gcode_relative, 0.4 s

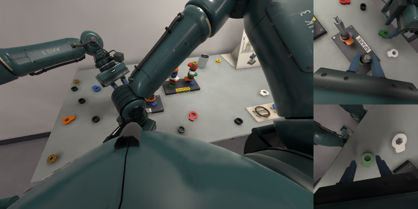R 255 16 38, 0 0 -100, 59 81 0, 54. L 417 47 98, -43 -37 -82, -65 76 -1, 29. Base. Head -11 53. Camera 101 -14 428, 59 -12 -80, -20 -98 0

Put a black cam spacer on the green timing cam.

T1 G91 G1 X4.5 Y1.8 Z-19.8
T2 G91 G1 X-0.2 Y0.5 Z-42.2 A0.0 B0.0 C0.0 S0.2
